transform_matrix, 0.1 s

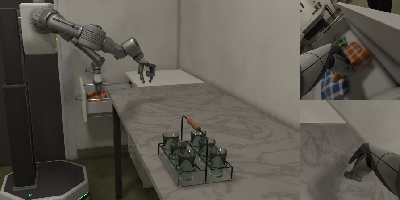R 618 -262 923, 0 0 -100, 96 29 0, 17, tips 15 27 134, 16 74 136, 7 47 80, -11 43 71. L 415 548 671, 1 9 -100, 0 100 9, 0, tips 17 -42 136, 17 -59 137, 7 -49 68, -11 -47 60. Base. Camera 145 -2074 1319, 25 93 -26, 96 -26 0
right matrix: -0.292 0.957 -0.001 0.618 0.957 0.292 -0.002 -0.262 -0.001 -0.001 -1.000 0.923; gripper: 0.017; thumb: 0.015 0.027 0.134; index: 0.016 0.074 0.136; middle: 0.007 0.047 0.080; ring: -0.011 0.043 0.071
left matrix: -1.000 0.005 0.007 0.415 0.005 0.996 0.092 0.548 -0.006 0.092 -0.996 0.671; gripper: 0.000; thumb: 0.017 -0.042 0.136; index: 0.017 -0.059 0.137; middle: 0.007 -0.049 0.068; ring: -0.011 -0.047 0.060
base: 0.000 0.000 0.000

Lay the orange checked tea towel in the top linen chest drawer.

right matrix: -0.292 0.956 -0.001 0.618 0.956 0.292 0.000 -0.262 0.000 -0.001 -1.000 0.923; gripper: 0.018; index: 0.017 0.074 0.136
left matrix: -1.000 0.004 0.011 0.416 0.006 0.988 0.154 0.559 -0.010 0.154 -0.988 0.656; thumb: 0.020 -0.064 0.127; index: 0.022 -0.037 0.128; middle: 0.007 -0.048 0.068; ring: -0.011 -0.046 0.060
